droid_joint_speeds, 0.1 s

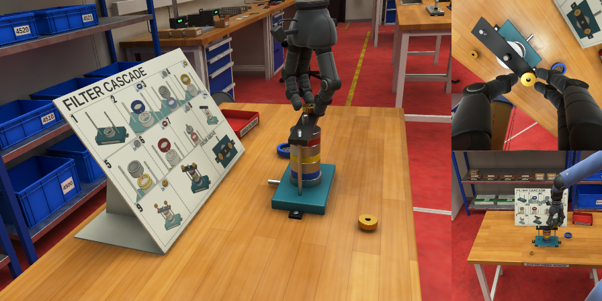R joints 134 16 -146 106 -41 30 -111, 772 -132 1012, 0 0 -100, 23 -97 0, 32, tips 0 -28 176, 15 27 178, -15 26 178. Torso joints 657. Base. Camera 1040 574 1254, -11 -90 -41, -98 16 -9

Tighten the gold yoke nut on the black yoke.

[-0.08, 0.11, 0.16, 0.00, -0.21, -0.06, 0.03, 0.88, 0.000, 0.000, 0.000, 0.000, 0.000, 0.000, 0.000, 0.000, 0.000, 0.001, 0.000, 0.000, 0.00]
